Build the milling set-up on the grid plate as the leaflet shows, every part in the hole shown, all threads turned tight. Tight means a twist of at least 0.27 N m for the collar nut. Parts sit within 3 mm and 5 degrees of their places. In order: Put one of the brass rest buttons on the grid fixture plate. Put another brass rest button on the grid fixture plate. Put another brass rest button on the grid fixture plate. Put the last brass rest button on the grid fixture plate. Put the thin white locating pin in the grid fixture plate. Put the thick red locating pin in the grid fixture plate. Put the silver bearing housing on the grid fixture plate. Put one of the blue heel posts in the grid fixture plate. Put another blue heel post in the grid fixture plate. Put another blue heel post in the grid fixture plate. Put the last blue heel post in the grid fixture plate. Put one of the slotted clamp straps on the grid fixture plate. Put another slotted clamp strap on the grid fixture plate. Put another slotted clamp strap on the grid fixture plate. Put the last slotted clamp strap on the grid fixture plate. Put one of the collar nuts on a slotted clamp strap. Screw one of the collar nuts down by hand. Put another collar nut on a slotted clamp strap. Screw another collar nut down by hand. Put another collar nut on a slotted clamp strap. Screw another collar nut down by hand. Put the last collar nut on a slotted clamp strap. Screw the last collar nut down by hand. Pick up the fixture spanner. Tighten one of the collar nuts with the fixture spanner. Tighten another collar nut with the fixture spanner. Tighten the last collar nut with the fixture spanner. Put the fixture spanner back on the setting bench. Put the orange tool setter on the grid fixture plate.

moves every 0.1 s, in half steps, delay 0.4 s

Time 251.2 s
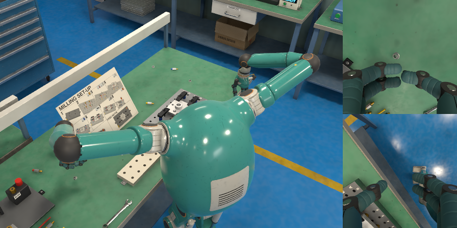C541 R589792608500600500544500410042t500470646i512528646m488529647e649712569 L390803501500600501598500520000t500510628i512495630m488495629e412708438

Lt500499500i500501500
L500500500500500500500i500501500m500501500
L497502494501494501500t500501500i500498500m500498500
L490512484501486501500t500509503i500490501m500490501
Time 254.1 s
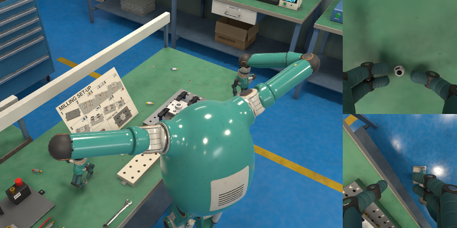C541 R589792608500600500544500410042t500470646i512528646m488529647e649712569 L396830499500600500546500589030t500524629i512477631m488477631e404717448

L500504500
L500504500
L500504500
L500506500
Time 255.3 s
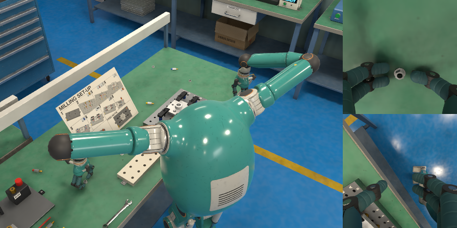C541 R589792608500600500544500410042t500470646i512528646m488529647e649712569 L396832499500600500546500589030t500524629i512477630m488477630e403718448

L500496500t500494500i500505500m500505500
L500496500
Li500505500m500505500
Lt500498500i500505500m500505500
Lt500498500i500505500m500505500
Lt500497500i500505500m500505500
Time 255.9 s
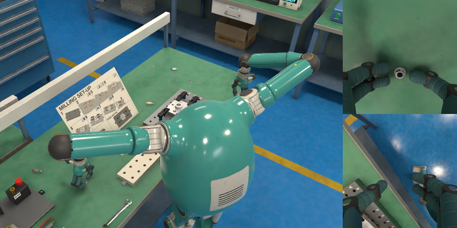C541 R589792608500600500544500410042t500470646i512528646m488529647e649712569 L396831499500600500546500589025t500521629i512479630m488479630e403717448

Lt500497500i500505500m500505500
Lt500496500i500505500m500505500
Lt500496500i500505500m500505500
Lt500496500i500505500m500505500
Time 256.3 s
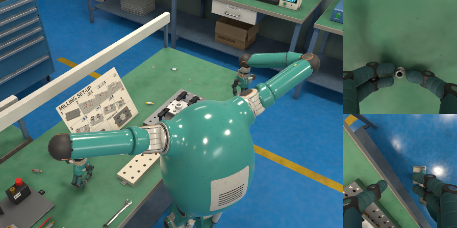C541 R589792608500600500544500410042t500470646i512528646m488529647e649712569 L396831499500600500546500589016t500518629i512485630m488485630e403717448

Lt500496500i500505500m500505500
Lt500496500i500504500m500504500
L500502500t500499499i500501499m500501499
Lt500498497i500502497m500502497
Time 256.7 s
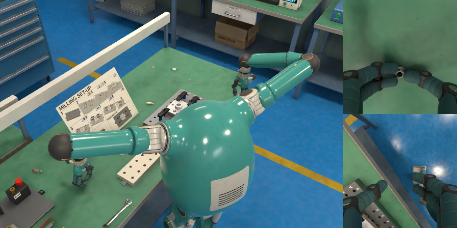C541 R589792608500600500544500410042t500470646i512528646m488529647e649712569 L396831499500600500546500589006t500514630i512490631m488490630e403717448

hold
Lt500496498i500504498m500504498
hold
hold
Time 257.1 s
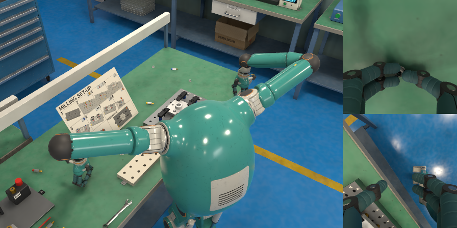C541 R589792608500600500544500410042t500470646i512528646m488529647e649712569 L396831499500600500546500589002t500512630i512493632m488493631e403717448

L500502500
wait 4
L500494500
L501484499
L500466500
L503448500
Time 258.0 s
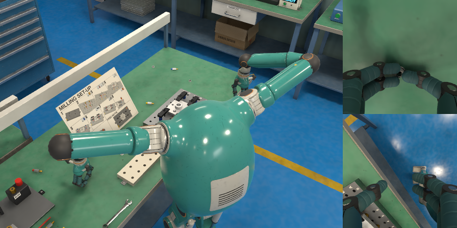C541 R589792608500600500544500410042t500470646i512528646m488529647e649712569 L396831499500600500546500589002t500512629i512493631m488493631e403717448

L504424501500498500500
L508408506500494500500
L529414524499484499500
L553434546499470499500
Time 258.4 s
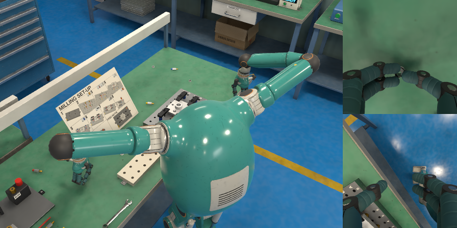C541 R589792608500600500544500410042t500470646i512528646m488529647e649712569 L396825498500600500546500589002t500512629i512493631m488493631e405715446

L567462560500460500500
L577484567501456499500
L580496570501454499500
L580500573500452500500
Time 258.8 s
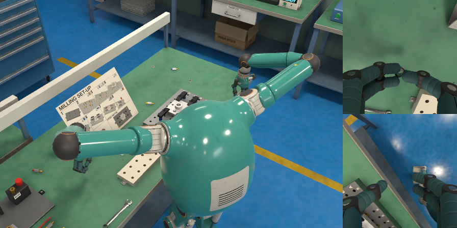C541 R589792608500600500544500410042t500470646i512528646m488529647e649712569 L401807502500600500538500593002t500512629i512493631m488493631e411708440

L580500573500452500500
L580500573501452499500e461550597
L581500572501452499500e469546609
L581500572501452499500e479546616
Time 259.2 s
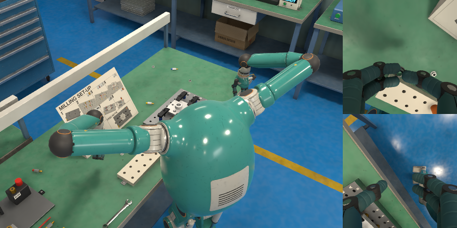C541 R589792608500600500544500410042t500470646i512528646m488529647e649712569 L418803517500600500505500600002t500512629i512493631m488493631e405713448

L580500570501452499500e490546619
L578500572501452499500t500497499e504544625
L580500573501452499500e515538627
L581500572501452499500e528532623
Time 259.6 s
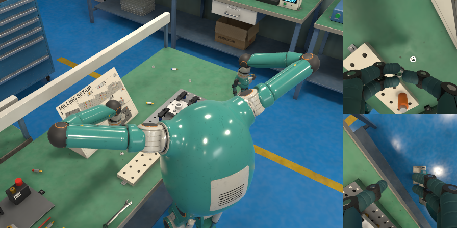C541 R589792608500600500544500410042t500470646i512528646m488529647e649712569 L436803533500600501469499595002t500512629i512493631m488493631e396724470

L583500570501452499500
L581498572501452499500
L580502570501452499500
L581500572501452499500
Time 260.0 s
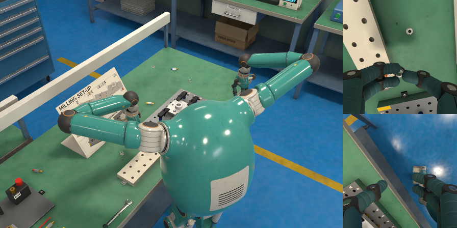C541 R589792608500600500544500410042t500470646i512528646m488529647e649712569 L454803549501600501437499578002t500512629i512493631m488493631e396734497

L580498573501454499500
L581500572501454499500
L580500570501452499500
L580500570501452499500
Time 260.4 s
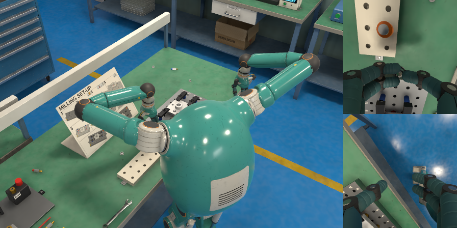C541 R589792608500600500544500410042t500470646i512528646m488529647e649712569 L472803565501600502413500550002t500512629i512493631m488493631e406740522

L581504572503454500500
L577510567503456500500e586500553
L557522553501466499500
L536532534501478499500
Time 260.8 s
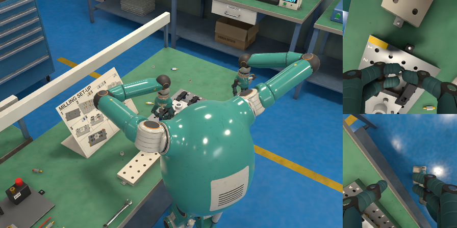C541 R589792608500600500544500410042t500470646i512528646m488529647e649712569 L490803581501600502401500516001t500512630i512493631m488493631e422743541

L517524517501488499500
hold
hold
hold
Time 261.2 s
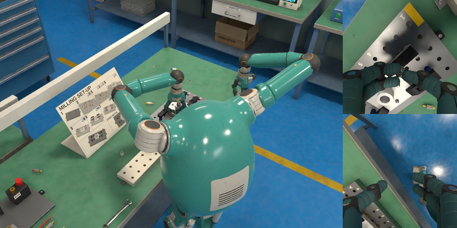C541 R589792608500600500544500410042t500470646i512528646m488529647e649712569 L505807594500600502401500486001t500512630i512493631m488493631e440744553

hold
hold
L500502500
L500504500
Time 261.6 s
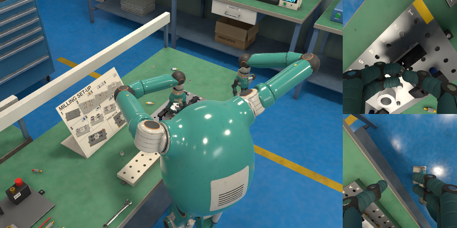C541 R589792608500600500544500410042t500470646i512528646m488529647e649712569 L506809596500600502401501483001t500512630i512493631m488493631e443746554

hold
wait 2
L499502501
L497506503
L496508504
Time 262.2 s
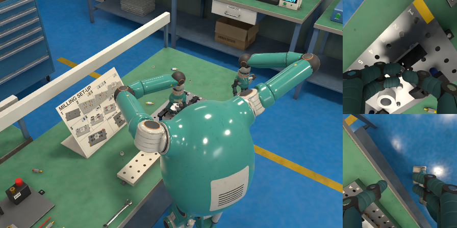C541 R589792608500600500544500410042t500470646i512528646m488529647e649712569 L506809596500600502401501483001t500512630i512493631m488493631e443746554

L497508503
L500506500
L500494500
L500490500
hold
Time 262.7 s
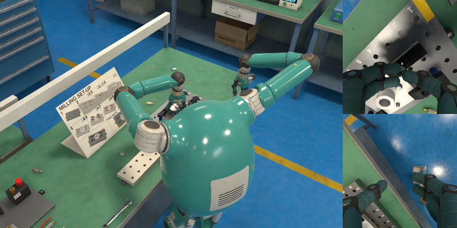C541 R589792608500600500544500410042t500470646i512528646m488529647e649712569 L506810596501600502401501483001t500512630i512494630m488493631e443747554

hold
hold
hold
L501494501
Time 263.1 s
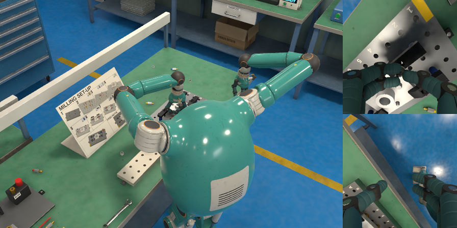C541 R589792608500600500544500410042t500470646i512528646m488529647e649712569 L506809596500600502401501483001t500512630i512494630m488493631e443746554

L501492501
hold
hold
Lt500495497i500502500
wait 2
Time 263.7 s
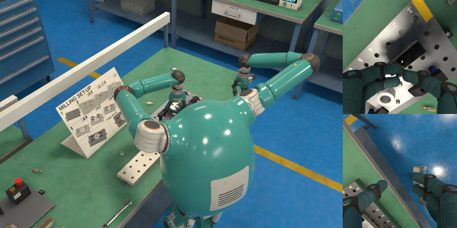C541 R589792608500600500544500410042t500470646i512528646m488529647e649712569 L506808596500600502401501483001t500512630i512494630m488493631e443746554

L500502500
L500506500
L500510500
L500510500
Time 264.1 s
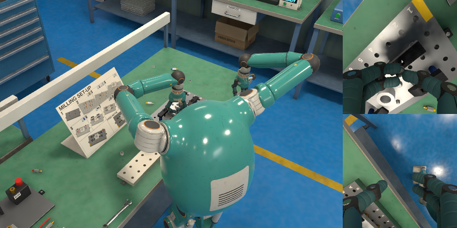C541 R589792608500600500544500410042t500470646i512528646m488529647e649712569 L506808596500600502401501483001t500512630i512494631m488493631e443746554

L500508500
L499506499
L500496500
L500492500
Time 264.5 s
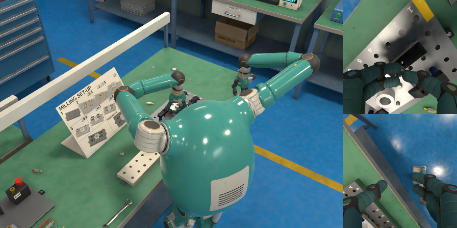C541 R589792608500600500544500410042t500470646i512528646m488529647e649712569 L506810596500600502401501483001t500512630i512494631m488493631e443746554

hold
hold
hold
hold
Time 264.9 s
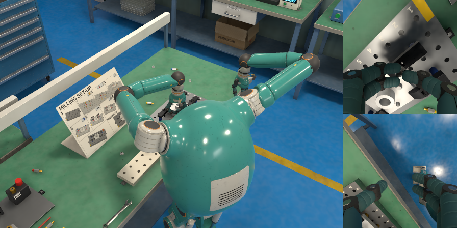C541 R589792608500600500544500410042t500470646i512528646m488529647e649712569 L506810596500600502401501483001t500512630i512493631m488493631e443747554

L500494500
L500492500
hold
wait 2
L499502499
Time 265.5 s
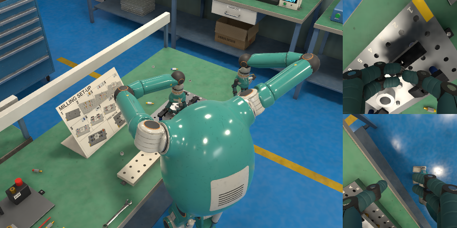C541 R589792608500600500544500410042t500470646i512528646m488529647e649712569 L506809596500600502401501483001t500512630i512493631m488493631e443746554

L499506496
L499510496
L499510499
L500510500
L500508500
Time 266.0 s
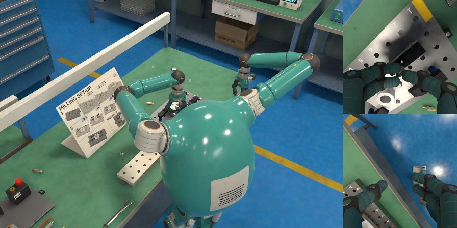C541 R589792608500600500544500410042t500470646i512528646m488529647e649712569 L506808596500600502401501483001t500512630i512493631m488493631e443746554

L500506500
L500506500
L500506500
L500506500
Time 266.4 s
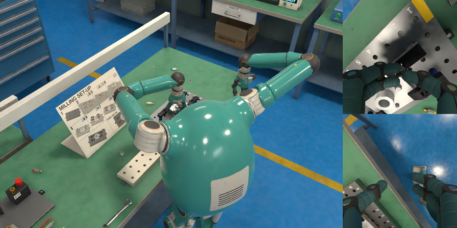C541 R589792608500600500544500410042t500470646i512528646m488529647e649712569 L506811596501600502401501483001t500512630i512493631m488493631e443747553

L499506501t500496498i500503498
L500498500
L500492500
hold
